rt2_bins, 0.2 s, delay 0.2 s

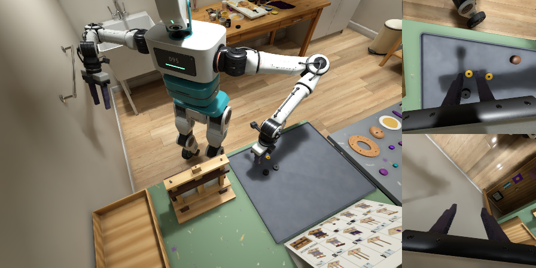R 375 -330 265, 35 0 -94, 0 100 0, 66. L 208 459 38, 0 0 -100, -93 36 0, 32. Base. Camera 715 474 906, -49 -33 -81, -47 88 -8

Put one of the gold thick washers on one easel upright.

0 128 128 128 128 128 128 123 128 128 124 128 128 128 191 128 128 128
